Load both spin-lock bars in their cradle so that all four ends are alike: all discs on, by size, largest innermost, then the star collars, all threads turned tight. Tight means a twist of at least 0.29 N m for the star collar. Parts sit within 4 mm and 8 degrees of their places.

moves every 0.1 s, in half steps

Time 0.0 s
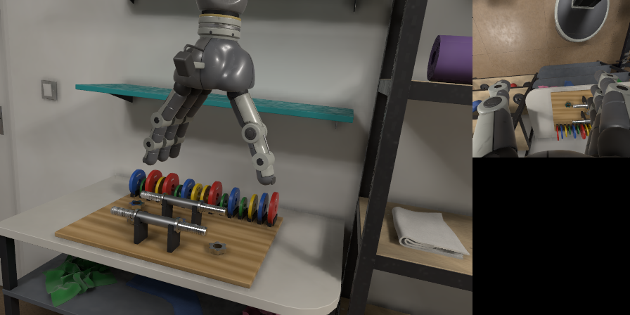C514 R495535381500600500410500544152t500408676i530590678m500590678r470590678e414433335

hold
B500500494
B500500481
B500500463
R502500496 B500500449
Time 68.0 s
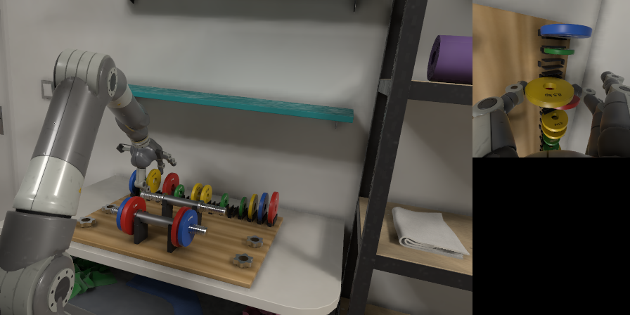C514 R435605554516587547527450583081t500444676i530599674m500548678r470599675e428511428

R461500408488500504500r500497501
R464500408488500504500i500497501r500496501
R465500407488500504500
R467502406488500504500
R467502406491500504500
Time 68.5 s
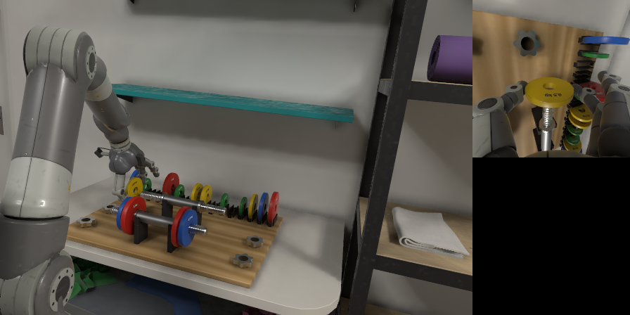C514 R425606528513591539528459587081t500444676i530595676m500548678r470594676e424503411

R467502406491500504500
R467502406488500504500
R468504408486500505500
R472504413486500505500
R476502422488500504500
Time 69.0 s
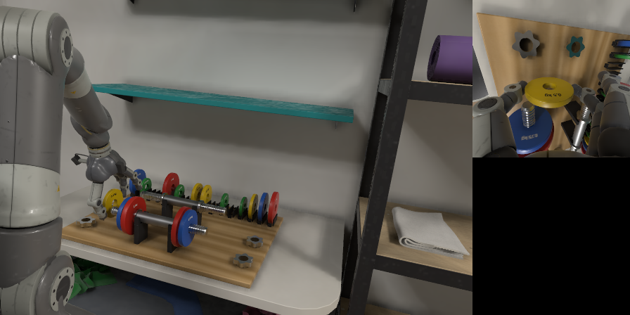C514 R416607502510595531529468590081t500443676i530595676m500548678r470594676e422499393

R496500445489500502500
R515500468
R517498486
hold
hold
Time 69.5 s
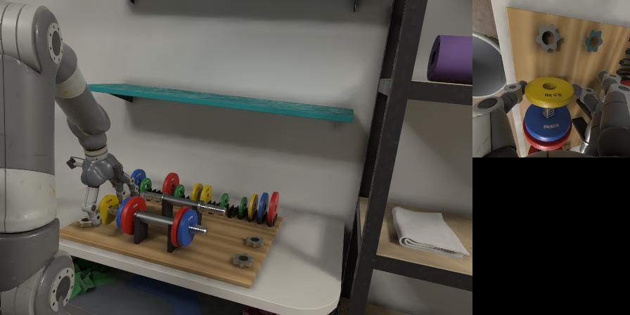C514 R417608493509596527529472591081t500443676i530595676m500548678r470594676e421498387

hold
hold
R509496496
R520498494
R525496490
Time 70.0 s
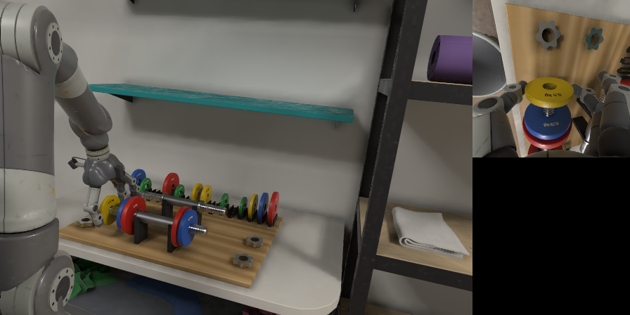C514 R419608493509596526529472591081t500443676i530595676m500548678r470594676e421498386

R526496492
R534496489
R541498486
R539498486
R528500491t500527496m500461490
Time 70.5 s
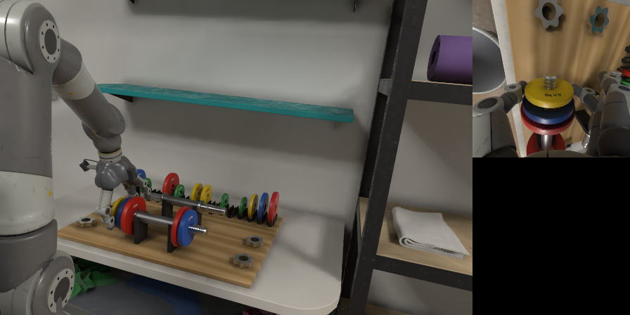C514 R428608490508596527529472591081t500443676i530595676m500548678r470594676e422498383

R515498494t500509500m500486499
R509498496t500499500m500501500
Rt500498500m500502500
R504500499t500497500m500503500
Rt500497501m500503500
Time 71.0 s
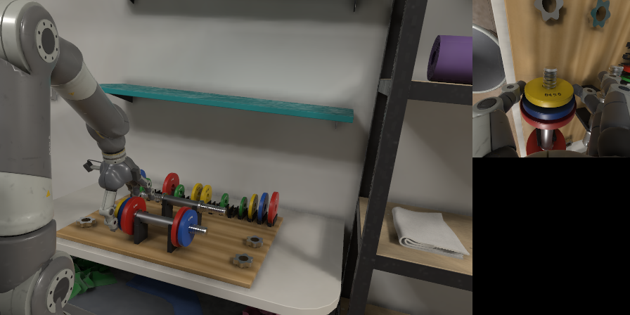C514 R431608489509596527530472591087t500440676i530595676m500551678r470594676e422498382

Rt500491500i500515492m500514500r500514493
Rt500488499i500520489m500515499r500520489
Rt500487499i500522486m500510500
Rt500495499i500515489m500502500r500514490
Rt500502500i500510492m500498500r500511492
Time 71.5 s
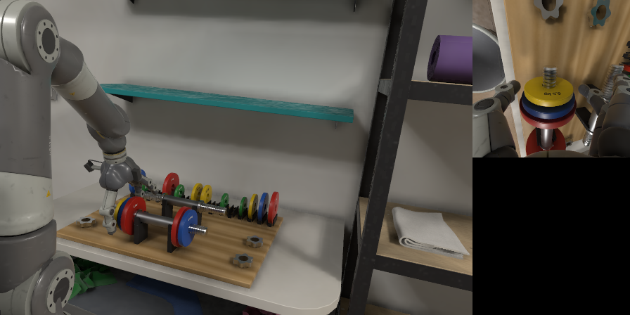C514 R431608489509596527530472591115t500427676i530618663m500565678r470614665e422498382

R498494497t500501500i500507494m500499500r500510492
R491474494t500505500
R487450495502500499500t500506500
R494428509506500498500i500499501m500493500r500500501
R507416524509500499500i500500499m500500501r500501500
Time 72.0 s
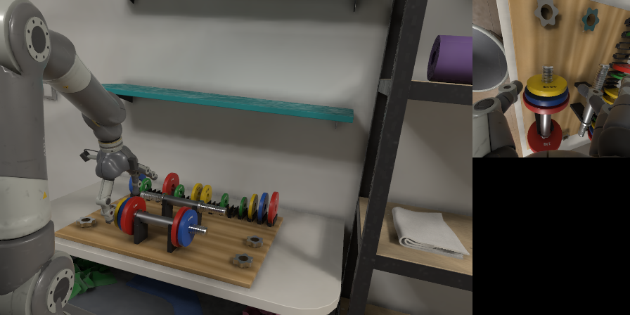C514 R429598489509595529529470591106t500433676i530625657m500562678r470624657e421498376

R522422543511500498500t500504500i500498502m500493500r500499501
R532436558511502495500t500501500i500501499m500503500r500500499
R544458571509500496500r500501499
R552474576511500498500r500505496
R558488577511500498500
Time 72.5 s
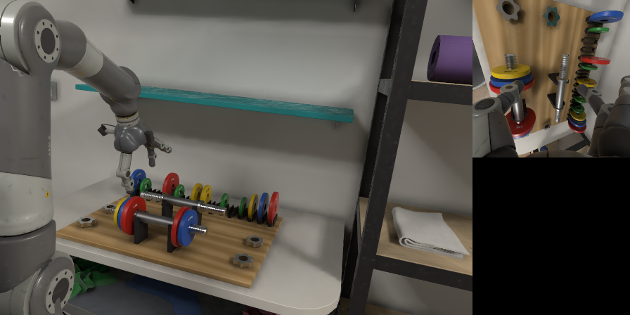C514 R439582506512592538529461587105t500434676i530624657m500562678r470623659e422498384

R558496577509500496500r500502498
R558504577509500496500
R561510575511500498500
R564520568511500498500
R564530565509500496500
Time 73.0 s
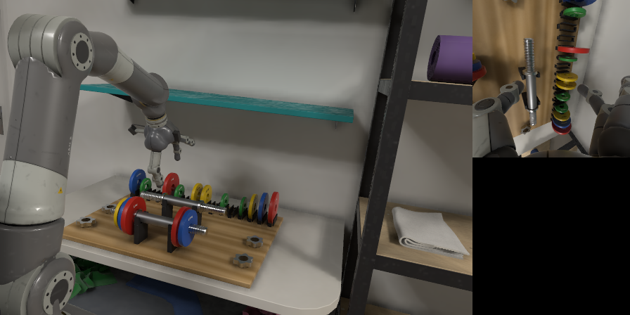C514 R454583525514589543528454585105t500435676i530625657m500563678r470625657e428500402

R564540561509500496500
R563550553509500499500
R563556546508500497500
R559560544508500497500
R556560542508500497500
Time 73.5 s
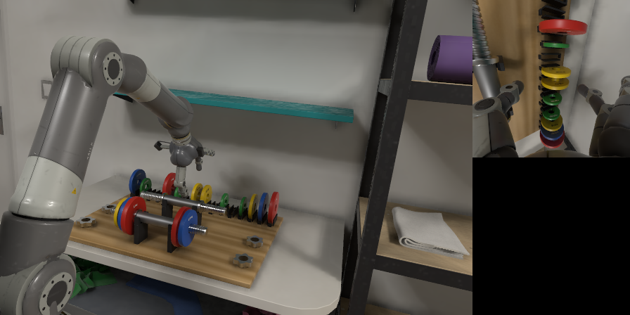C514 R473597542516586549526448581105t500435676i530625657m500563678r470625657e436507418

R552556537506500498500
R541544528
R529532517504500499500
R513514508
hold
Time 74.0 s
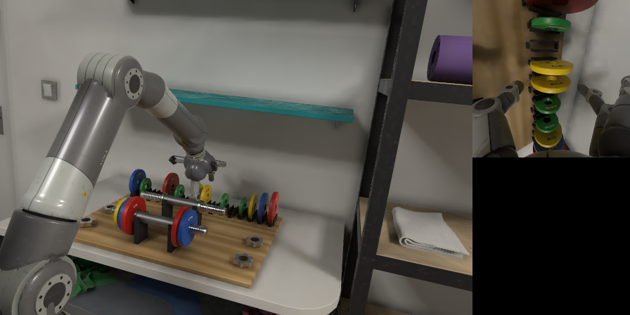C514 R483608549517584552526446580105t500435676i530625657m500563678r470625657e442512426

R499500498
hold
R501504502498500501500
R504516512488500504500
R508528522480500506500
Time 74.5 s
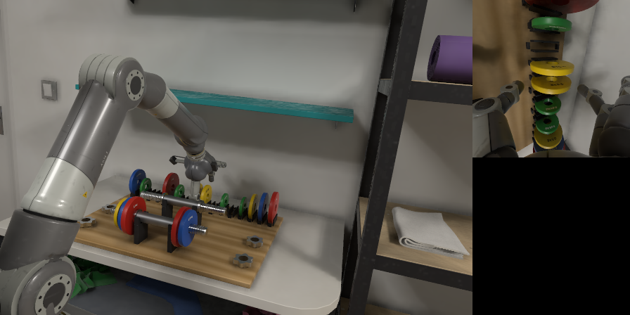C514 R484609549516586549527449582105t500435676i530625657m500563678r470625657e443514429

R507532524478500508500
R505524518482500505500t500505500m500496500
R502514511t500512500m500489500
R502508506497500499500m500489500
Rt500508500m500488500
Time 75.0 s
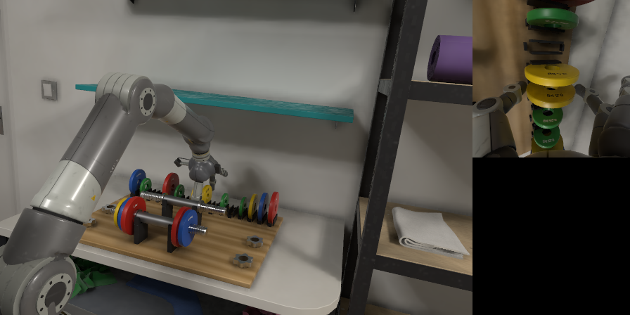C514 R485615553512592537528461588088t500443676i530625657m500554678r470625657e446522439

Rt500495500m500488500
Rt500499500i500499501m500491499r500499501
Rt500515499i500494505m500474495r500494505
Rt500530496i500493506m500458489r500493506
Rt500533495i500492506m500455487r500492506
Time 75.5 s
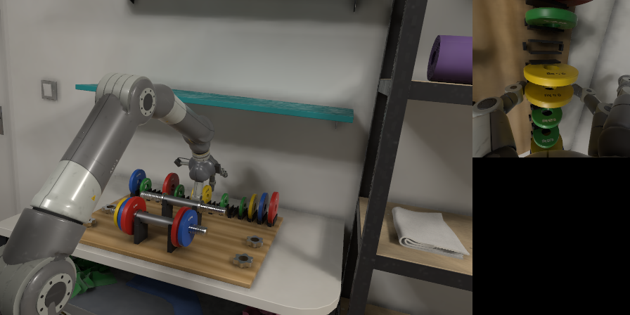C514 R485615554513592537528461588083t500443676i530622659m500548678r470621660e446522439

R499496498503500501500t500536494i500492506m500450485r500492506
R499482498517500496500i500492506r500492506
R499462496526500492500i500492505r500492505
R503440483522500492500i500492505r500492505
R509432467i500492505r500492505
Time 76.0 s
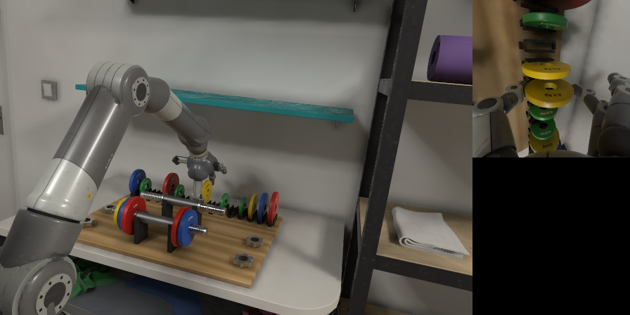C514 R485609552516585550526448581081t500444676i530608669m500548678r470608669e444515431

R518438441498500501500t500535494i500492505r500492505
R527444419494500502500i500492504r500492504
R528450410492500503500i500493504
R529456407491500504500i500494503r500496502
R527462406491500504500r500496502
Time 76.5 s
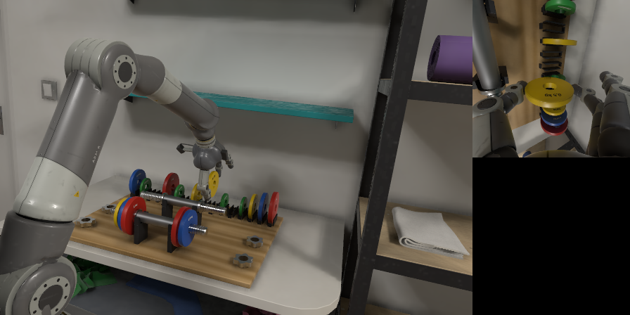C514 R492595531515587546527451583081t500444676i530597675m500548678r470598675e441506413

R528466403491500504500
R526474400488500504500
R523486399488500504500
R523498399491502504500
R520508399491502504500
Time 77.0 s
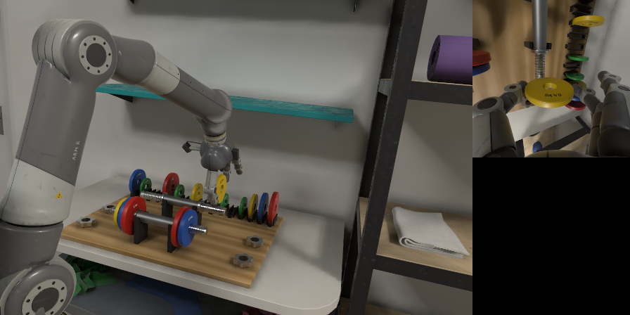C514 R498590504513591539528459587081t500444676i530595676m500548678r470595677e436500398

R516522399489500502500
R511534403488500504500
R503542406489500505500
R498548412489500505500
R492550421489500502500
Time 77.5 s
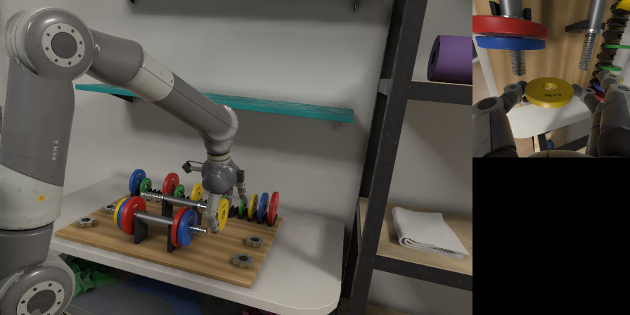C514 R500600477510594531530467590081t500443676i530595676m500548678r470595677e431498388

R487544436489500502500
R478528461
R475512485496500501500
R481502496
hold
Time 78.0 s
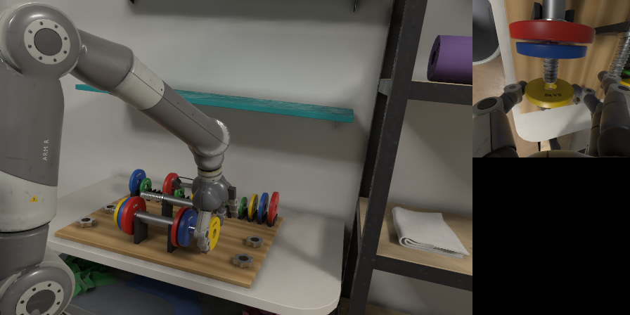C514 R495608468509596527530472591081t500443676i530595676m500548678r470595677e428498385

hold
hold
hold
R492498503
R483498507
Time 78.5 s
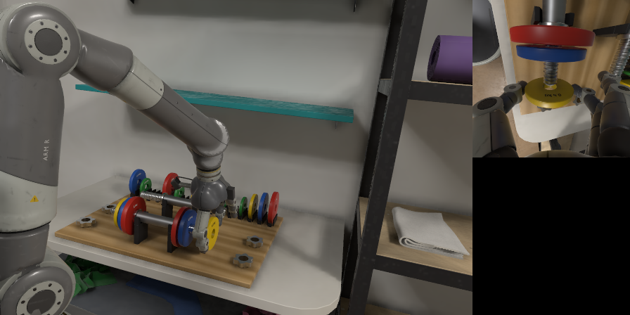C514 R494608468509596526530472591081t500443676i530595676m500548678r470595677e428498385

R475496510
R472496509
R464496511
R457496512
R462498512
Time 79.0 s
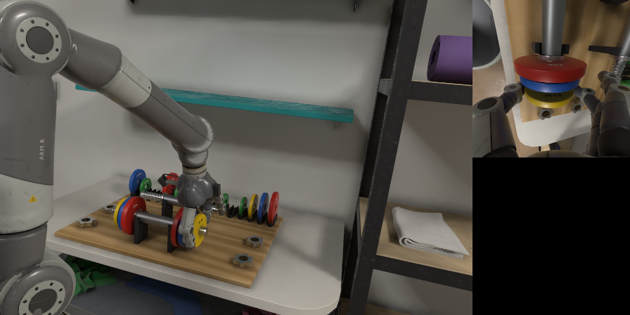C514 R486608471509596526530472591081t500443676i530595676m500548678r470595677e425498383

R472500509t500528496m500462491
R483500504t500509500m500486499
R491498501t500499500m500501500
Rt500498500m500502500
R497500502t500497500m500503500
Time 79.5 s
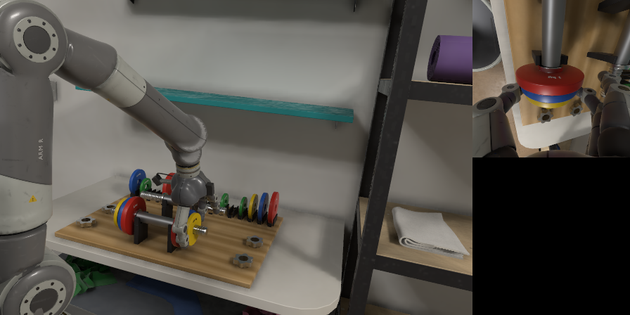C514 R482608472509596526530472591086t500441676i530595676m500550678r470595677e424498382

Rt500497501m500503500
Rt500491500i500514492m500513500r500515492
Rt500488500i500519489m500515500r500522487
Rt500489499i500523486m500510499r500522486
Rt500496500i500516488m500502500r500515489
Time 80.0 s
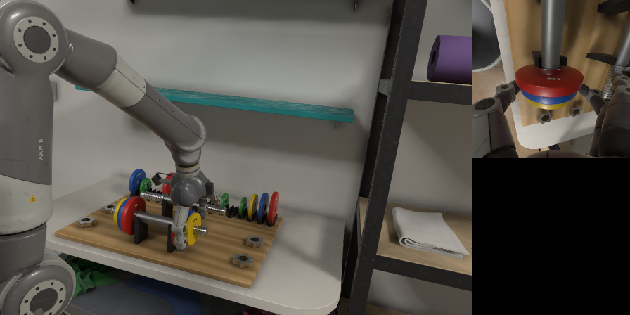C514 R481608473509596526530472591113t500429676i530616664m500565678r470616664e424498382

Rt500502500i500510492r500509492
R501496497t500506499i500506495m500498500r500506495
R506476491t500507499
R515454487503500501500
R541444506508500497500t500502500
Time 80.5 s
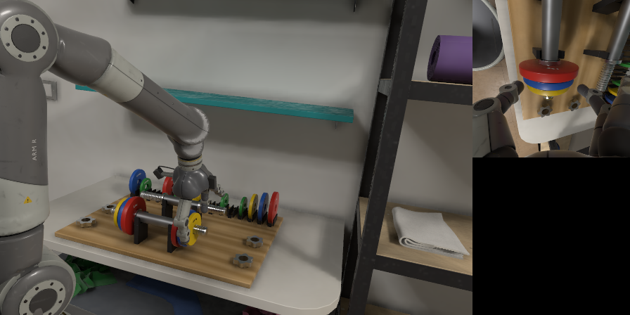C514 R483603471509596527530471591105t500435676i530625657m500562678r470624657e422498379

R562446533512500496500t500501500m500495500
R557458565512500496500t500508500
R543466587512500496500t500504500m500494500
R528476600511500495500t500504500m500495500
R521484602509500496500t500502500m500497500
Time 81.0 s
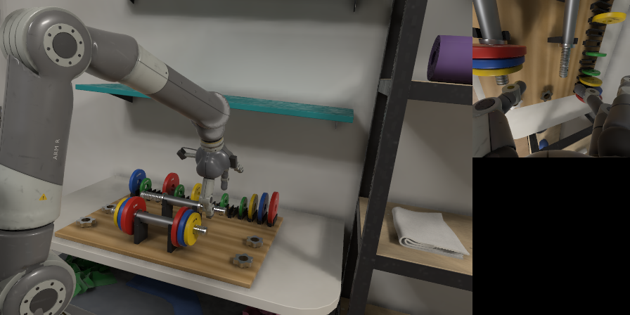C514 R497591493512592538528460587093t500439676i530624657m500556678r470624657e430498389

R517490602511500498500
R515496606512500496500t500503500
R510506607511500495500t500501500m500496500
R508518604511500495500t500506500i500497503m500487499r500496503
R505536599512500496500t500501500i500500499m500497500r500500499
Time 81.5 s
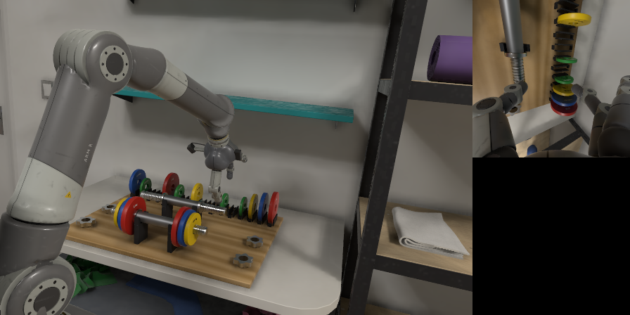C514 R501593521515588545528453584082t500443676i530623658m500548677r470622659e441503407

R501552594512500496500t500501500i500501499m500504500
R497562584511500495500i500502498r500503498
R495566574509500496500
R495558557508500497500
R497542541506500498500
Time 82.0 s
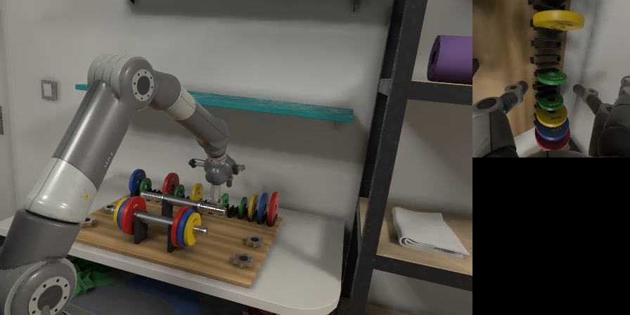C514 R501609541517585551526447580088t500443676i530625657m500554678r470625657e448512423

R496522519
hold
hold
hold
hold
hold
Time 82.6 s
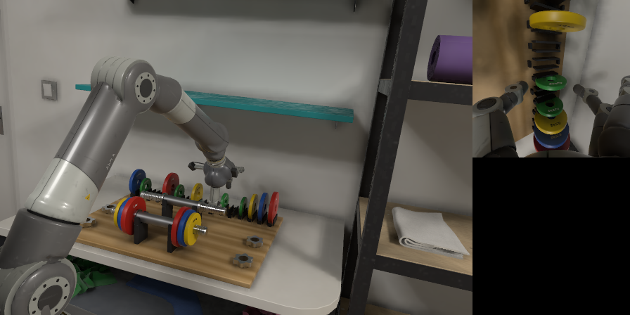C514 R500610543517584552526446580088t500443676i530625657m500554678r470625657e449513425

R503508508491500504500
R506516515478500508500
R506524520474500508500
R504520517476500507500
R505516514476500507500
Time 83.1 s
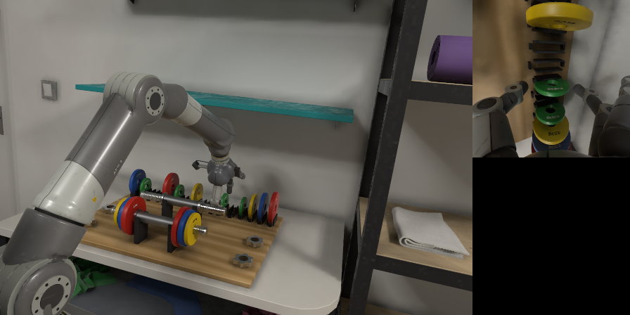C514 R501614546512592538529460587088t500443676i530625657m500554678r470625657e452521436

R505514514478500508500t500505500m500495500
R502512511488500504500t500512500m500488500
R501506504496500501500t500512500m500488500
R500502500t500512500m500488500
Rt500512500m500493500
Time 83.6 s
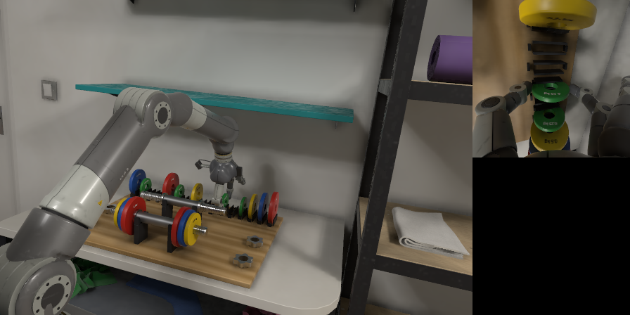C514 R502617548508596526530473591068t500453676i530625657m500544678r470625657e454529444

Rt500510498i500497503m500483497r500498501
Rt500521495i500493506m500464490r500495504
Rt500530491i500493506m500450481r500493506
Ri500492506m500451482r500492506
R500498500504500499500t500532491i500492506m500449481r500492506
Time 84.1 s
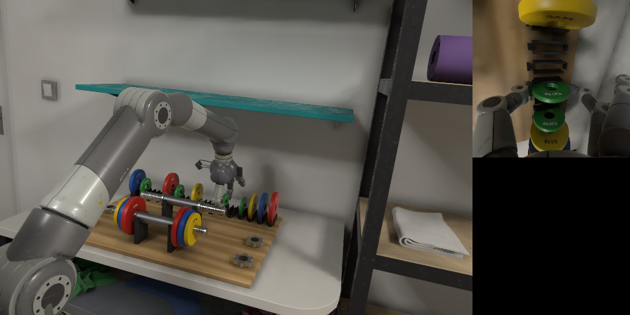C514 R502617548509596526530473591064t500456675i530617663m500543678r470618663e454529443

R499490498515500494500i500492506r500492506
R499480496528500491500i500492505r500492505
R498472494534500489500i500492505r500492505
R498470494534500489500i500492505r500492505
R482460491520500494500i500492505r500492505
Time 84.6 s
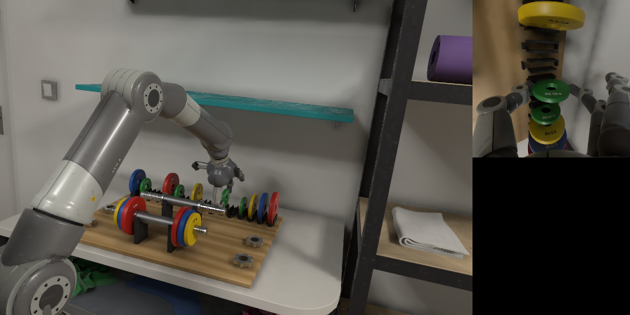C514 R502612548516586548527449582064t500456675i530605671m500543678r470605671e451517431

R458448485r500492504
R434446478497500502500
R417452467492500503500
R409458466491500501500r500497501
R406460465491500501500
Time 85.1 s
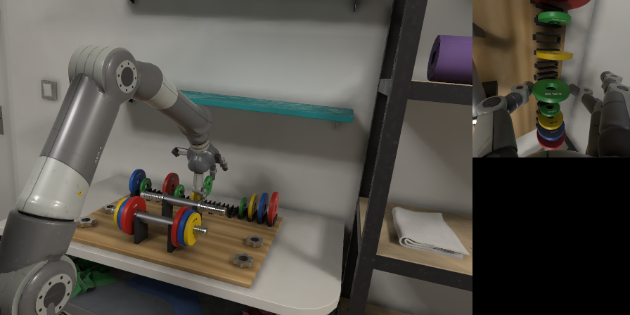C514 R486600542516586548527449582064t500456675i530599675m500543678r470597675e439508420

R406464465491500504500
R406470463491500504500
R404476459492500503500
R403480458492500503500
R404488456492500503500
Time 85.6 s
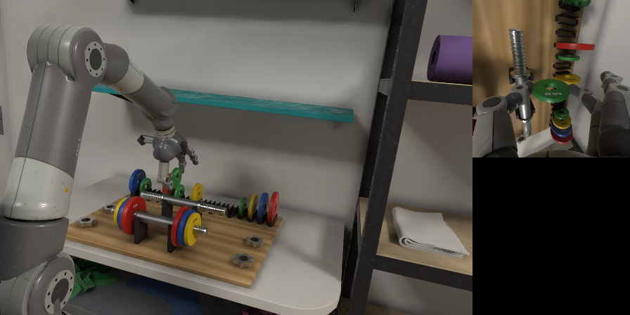C514 R457592530514590542528456585064t500456675i530599675m500543678r470595676e429502408

R404496456489500502500
R404504452489500502500
R406510448492500503500
R413518444492498503500
R418526440491498504500
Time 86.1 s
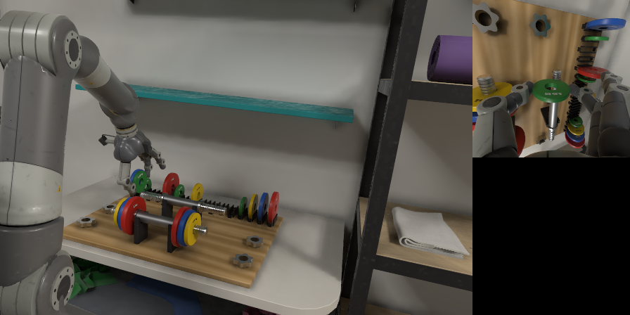C514 R431594516512593536529462588064t500456675i530599675m500543678r470595676e423499397

R429536435491500504500
R437542429489500502500
R451544429489500502500
R466542436491500504500
R494528453
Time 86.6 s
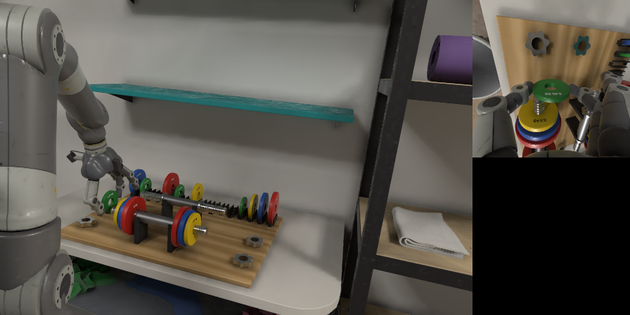C514 R415604499510595529530470591064t500456675i530599675m500543678r470595676e421498389

R513514469497500502500
R514504485
hold
hold
R500498500
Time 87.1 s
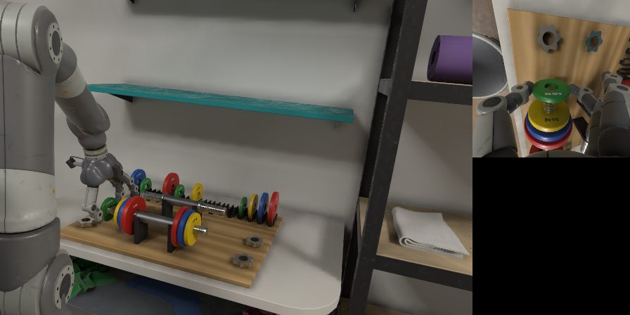C514 R417608493508596527530472591064t500456675i530599675m500543678r470595676e422498386

hold
hold
R511498495
R522498490
R530496487
R533498487
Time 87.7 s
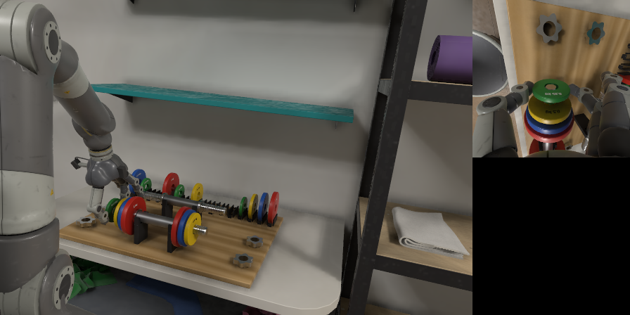C514 R422607491508596527530472591064t500456675i530599675m500543678r470595676e422498384

R533500487
R529500490t500524494m500461488
R520498494t500508499m500486498
R511498498t500499500m500501500
Rt500498500m500502500
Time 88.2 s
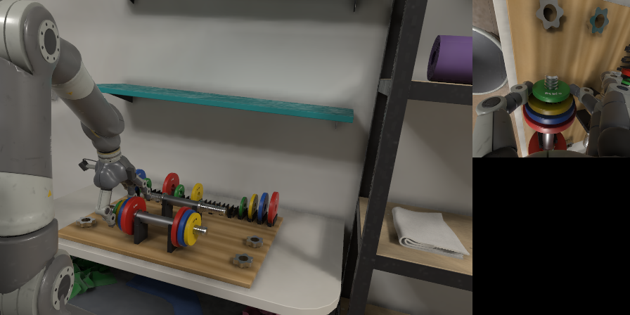C514 R427608489508596527530472591068t500454675i530599675m500545678r470595676e422498382

Rt500497500m500503500
Rt500497500m500503500
Rt500491500i500512492m500509500r500514493
Rt500490500i500515491m500510500r500520489
Rt500490500i500516490m500507500r500522486
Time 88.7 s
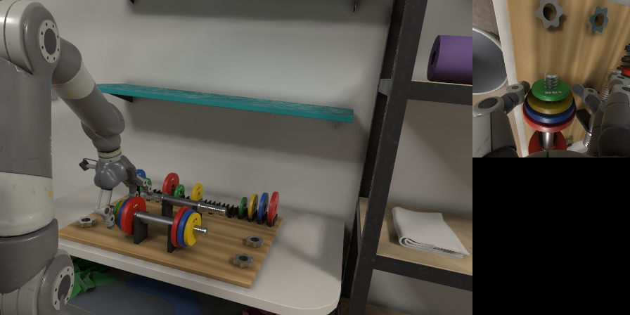C514 R427607489508596527530472591083t500446676i530609669m500553678r470607670e422498382

Rt500495500i500513490m500501500r500515489
R499498498t500499500i500507494m500500499r500510492
R494480495t500501500i500508493m500499500r500506495
R485462496
R480452521505500497500i500508493r500502498
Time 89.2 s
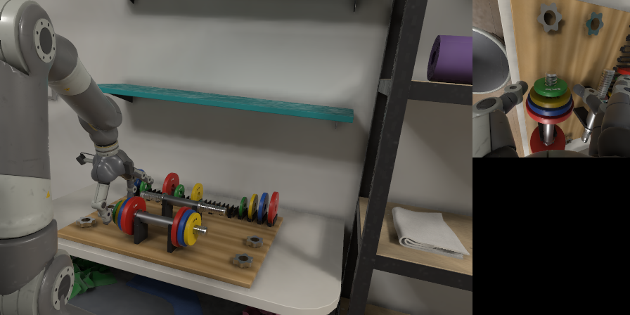C514 R425602489509596528530471591089t500442676i530622660m500554678r470623658e422498379

R481452554509500496500i500505496
R493458575511500498500
R510464585511500498500i500500499m500501500
R526472587511500498500
R536480584511500495500
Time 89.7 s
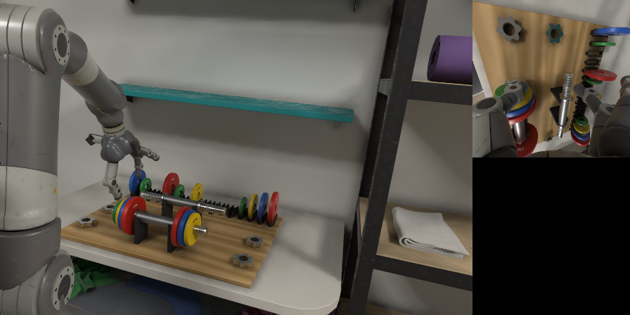C514 R427591511512593536529462588089t500443676i530624657m500554678r470624657e422498390

R542486583511500495500
R545490583511500498500
R549498582511498498500i500500501
R551504581511498498500
R552514579511500498500i500500501
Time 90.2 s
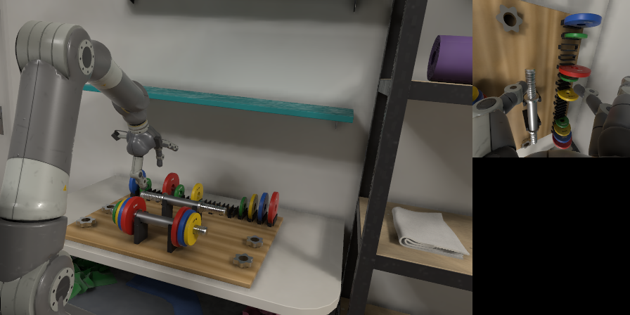C514 R440590534514589543528455585089t500443676i530625657m500555678r470624657e425502407

R552526576512500496500
R549542568512500496500
R548552562511500498500i500501499
R543560555508500497500i500502498
R540560548508500497500
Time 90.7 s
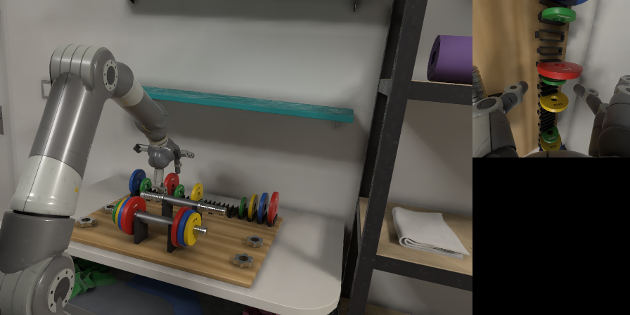C514 R453604552516585549526448581089t500443676i530623659m500555678r470624657e430509425

R532550536
R523536526504500499500
R512518514
hold
hold
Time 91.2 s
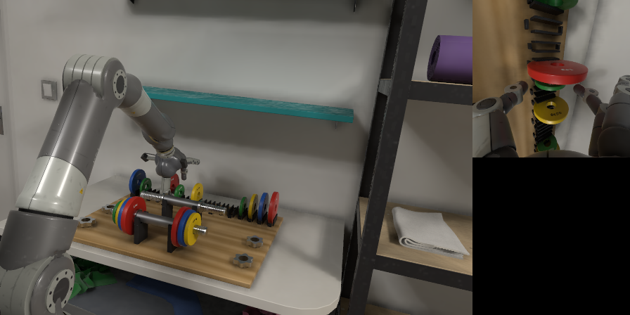C514 R458610557517584551526446580089t500443676i530623659m500555678r470625657e432514432

hold
R502510506491500504500
R505518514480500506500
R508522519476500507500
R504520517476500507500
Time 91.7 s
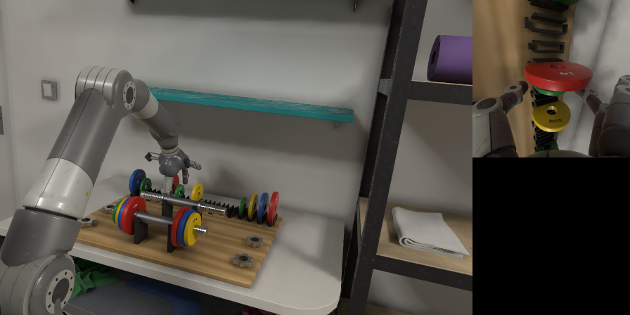C514 R458614560513591538528459587089t500443676i530623659m500555678r470625657e435519439

R505518514476500507500
R505516514478500508500t500505500i500502498m500496500
R504510509487500506500t500512500m500488500
R501506504t500512500m500488500
R500502500500500500500t500512500m500488500
